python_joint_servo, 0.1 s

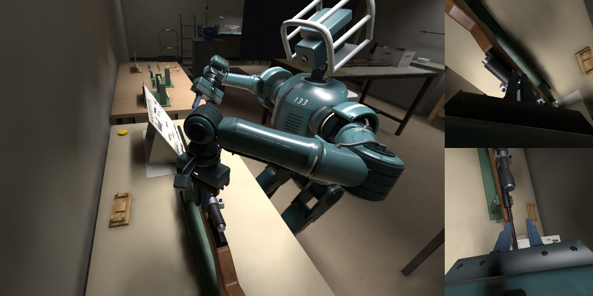R joints 86 46 -62 125 -103 73 -20, 447 -64 297, 51 51 -69, 81 -2 59, 30. L joints 109 46 -99 81 -77 97 71, 523 279 235, 0 0 -100, 58 -81 0, 8. Torso joints 333. Base. Camera 622 625 629, -31 -77 -55, -94 33 7
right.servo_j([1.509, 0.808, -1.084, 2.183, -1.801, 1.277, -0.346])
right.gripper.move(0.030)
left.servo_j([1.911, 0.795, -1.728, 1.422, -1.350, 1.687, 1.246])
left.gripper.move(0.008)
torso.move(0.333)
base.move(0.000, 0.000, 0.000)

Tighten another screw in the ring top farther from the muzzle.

right.servo_j([1.509, 0.809, -1.084, 2.184, -1.801, 1.277, -0.346])
left.servo_j([1.895, 0.790, -1.703, 1.420, -1.361, 1.698, 0.982])
left.gripper.move(0.000)
